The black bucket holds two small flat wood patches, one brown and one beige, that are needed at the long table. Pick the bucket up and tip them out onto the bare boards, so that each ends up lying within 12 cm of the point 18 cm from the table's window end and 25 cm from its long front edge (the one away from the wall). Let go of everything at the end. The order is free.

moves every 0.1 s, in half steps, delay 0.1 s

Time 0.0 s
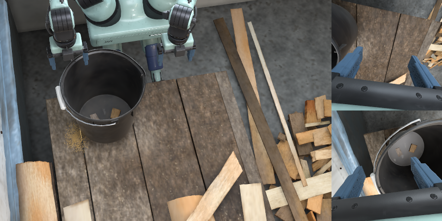C562 R446853481500600500598500522094e432810552 L533856490500600500598500522094e552814561

hold
R492498484496498497500 L518500505
R481492458489496492500 L547500511
R466492432482494484500 L578500517
R460498415476492482500 L595500520
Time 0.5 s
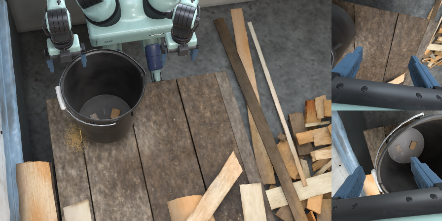C562 R444852477503600497597498523094e432810551 L537856491500600500598500522094e553813562

R457510412475490481500 L600500524
R462522418476490482500 L602500525
R470522441480494485500 L602500525
R485514467 L603500523
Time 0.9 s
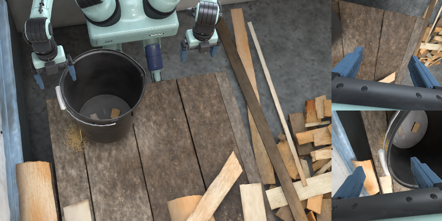C562 R437854462515598484595491529094e432813545 L555856495500600500598500522094e559812568

L601500523
L604500524
L601500523
L596500522
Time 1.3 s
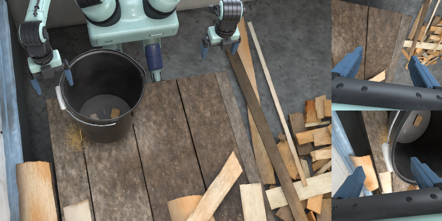C562 R436855459517596480595489530094e431814544 L573856499500600500598500522094e564812572

L571500515
L540500510
hold
hold
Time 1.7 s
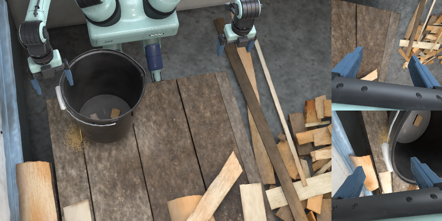C562 R436855459517596480595490530094e431814544 L584856501500600500598500522094e567812573

hold
R510534493500498500500
R520566486
R526592481
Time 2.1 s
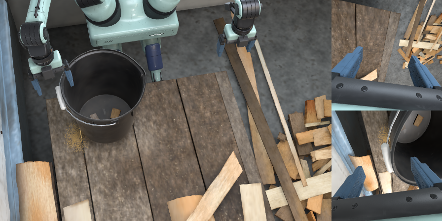C562 R438860459517596480595490531094e431814544 L584856502500600500598500522094e567812573

R524592480500498500500
R518580483
R514564487
R507538492
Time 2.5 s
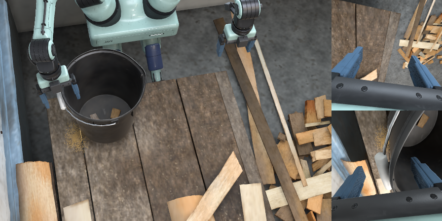C562 R441873456517596480594490532094e432815542 L584856501500600500598500522094e567812573

R503518496
hold
R500500500500500500460
R500500500500500500460
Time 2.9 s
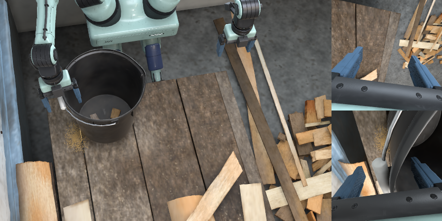C562 R442876455517596480594490532091e432816541 L584856501500600500598500522094e567812573

R500500500500500500460
R500500500500500500460
R500500500500500500460
R500500500500500500490
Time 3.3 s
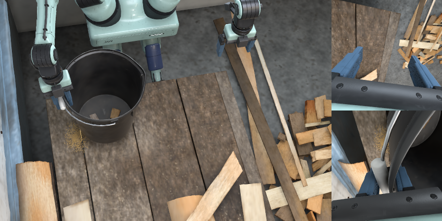C562 R442876455518596480594489532032e432816541 L584856501500600500598500522094e567812573

R500498500500500500490
R502484499498500501490
R506466499495498503500
R517446499489498505500
R529434500485496507500
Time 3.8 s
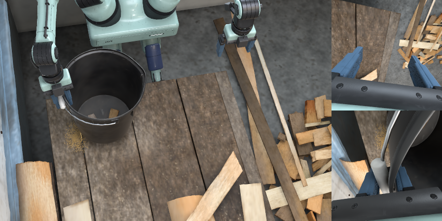C562 R442874455515596478594492532032e432815542 L584856501500600500598500522094e567812573

R539426498483496506500
R540430497480494505500
R530450497485496500500
hold
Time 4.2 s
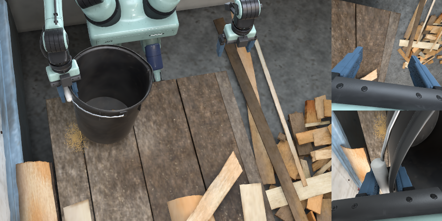C562 R449861454511594467594502535031e433812548 L584856501500600500598500522094e567812573

hold
hold
R524476495488496503500
R547456491475494512500
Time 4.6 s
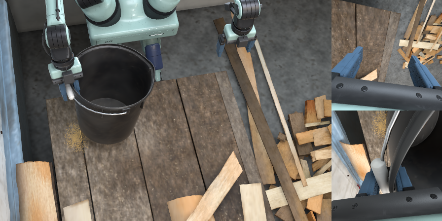C562 R449860454510593465593503536031e433812548 L584856501500600500598500522094e567812573

R568440486464492517500
R574442483463492520500
R572446480466492522500
R572452480468494526500
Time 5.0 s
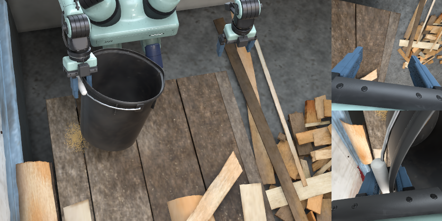C562 R460851451501585447590522537031e433810552 L584856501500600500598500522094e567812573

R572458480470494530500
R572462480470496531500
R570470481474498534500
R569476481477500535500
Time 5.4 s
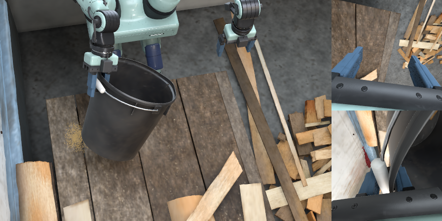C562 R473844447484570431581549531032e440810548 L584856501500600500598500522094e567812573

R566484485479500536500
R565490488480502538500
R566498489481502540500
R566506491479504541500
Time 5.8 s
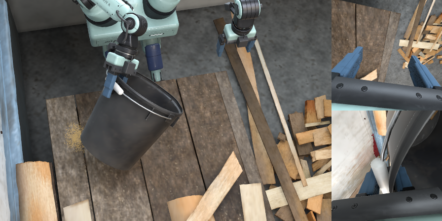C562 R483842444470558424569568524031e447812543 L584856501500600500598500522094e567812573

R568516495478502539500
R568526499476502538500
R569532506473500537500
R569536510470498536500
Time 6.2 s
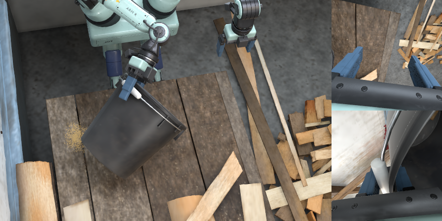C562 R495845443456538418551585512032e460816537 L584856501500600500598500522094e567812573

R569530516468496535500
R570520523467496533500
R568508532466496531500
R564502539466496531500
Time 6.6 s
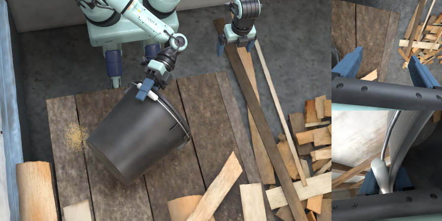C562 R507850446452512413532595496032e472820534 L584856501500600500598500522094e567812573

R558500544468496530500
R552502546469498528500
R550504550472500526500
R549504552473500523500
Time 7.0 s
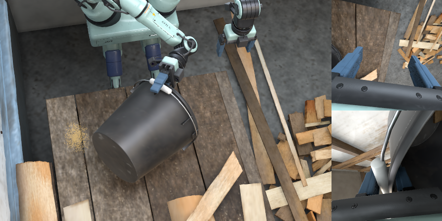C562 R517851453454488412516596479032e482824534 L584856501500600500598500522094e567812573

R549504552475500523500e558522520
R549506554474498521500e566520533
R549508554474500521500e574522545
R546508551474500521500e573522548
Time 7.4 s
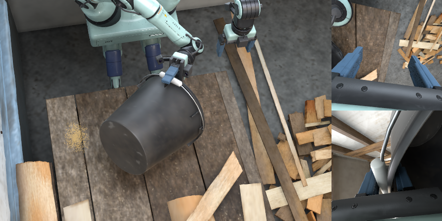C562 R527853464458469415502593464032e495829539 L584856501500600500598500522094e567813573

R532504536481500516500e552518535
R516500519487500510500
hold
L500498500
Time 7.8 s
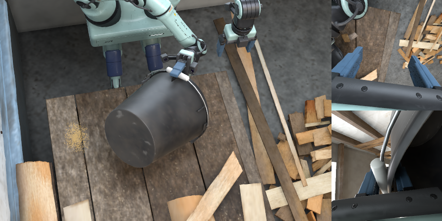C562 R531853468460460418496590458032e502831544 L584856501500600500598500522094e567812573

hold
hold
R478490477506500493500e486482504
R458482453515500484500e466466503
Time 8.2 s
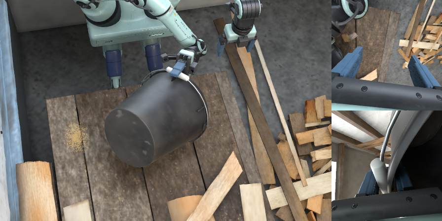C562 R531853468460460418496591458032e502831544 L584856501500600500598500522094e567813573

R438474432524500476500e442456494
R430474425528500474500
R431478426529502473500
R434480434529502471500
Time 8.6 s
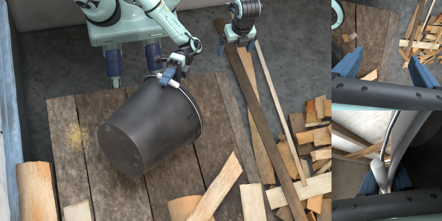C562 R519849455455483412512596475032e490823542 L584856501500600500598500522094e567812573

R436490444530502470500
R436496453530502470500
R437496463530504470500
R436490470530504470500
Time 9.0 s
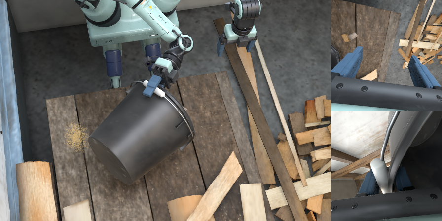C562 R509849447453505412527596491032e482820540 L584856501500600500598500522094e567812573

R435476479530504469500
R434464487530502469500
R431460494527504468500
R431460499527504468500
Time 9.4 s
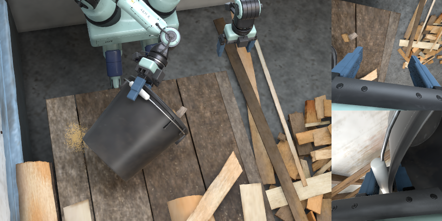C562 R496844443455535418547587511032e467814541 L584856501500600500598500522094e567812573

R431466503526504466500
R430472506526504466500
R430480511524504467500
R430490515524504467500
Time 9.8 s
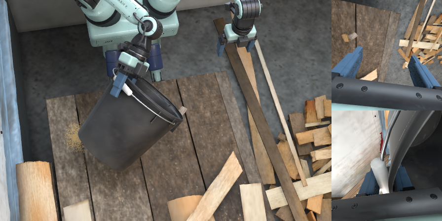C562 R484839444462557427564573524032e456812543 L584856501500600500598500522094e567812573

R431498517526504466500
R430506519527504463500
R430514519526506466500
R430522521526506466500
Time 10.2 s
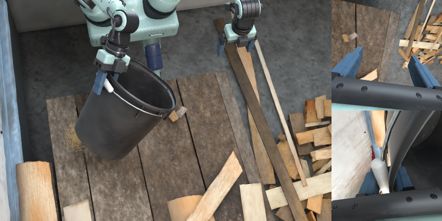C562 R472841448475575439578553533032e447810545 L584856501500600500598500522094e567812573

R431528523526508466500
R431536523528508465500
R430544521528508465500
R431552519529508467500
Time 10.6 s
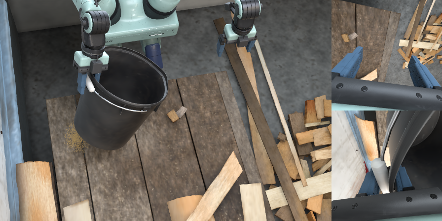C562 R461846451488587452587533536031e441810547 L584856501500600500598500522094e567812573

R433562518527508468500
R436570514527510468500
R442574512526508470500
R453572509521508475500
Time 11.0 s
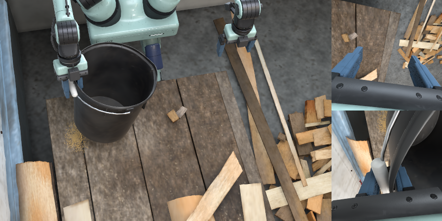C562 R449857454504594467593509536032e436811547 L584856501500600500598500522094e567812573

R469550505514504482500
R488526503
hold
hold
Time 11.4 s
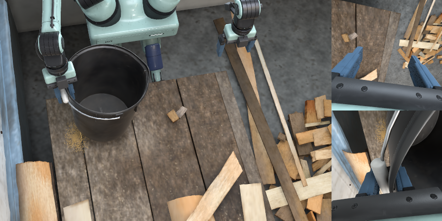C562 R444866455511596474594498534031e434813545 L584856501500600500598500522094e567812573

R501496502503500496500
hold
R500496500505500496500
R500498500
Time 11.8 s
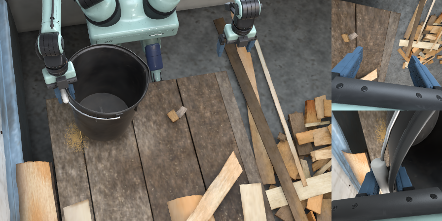C562 R444866455512596475594497534031e435813544 L584856501500600500598500522094e567812573

hold
hold
R495518503502502490500
R487538501505504487500
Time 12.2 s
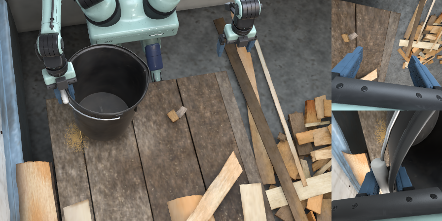C562 R444866455512596476594497534031e435813544 L584856501500600500598500522094e567812573

R485550500506504484500
R488544499
R495534503503500492500
R497526504501500497540
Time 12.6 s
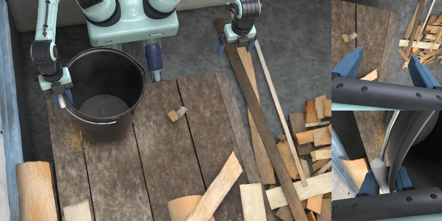C562 R442874454518596477594490532031e434814543 L584856501500600500598500522094e567812573

R499516503502500499540
R500510500500500500540
R500504500502500499526
hold
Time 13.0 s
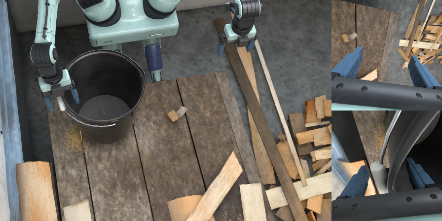C562 R442876455518596478594489532091e433814542 L584856501500600500598500522094e567812573

hold
R498496501
R494468507
R487436515
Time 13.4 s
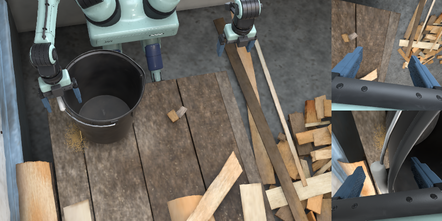C562 R442876455519596478594489532094e433815542 L584856501500600500598500522094e567812573

R481404522
R476392529
R471390538
R465400547
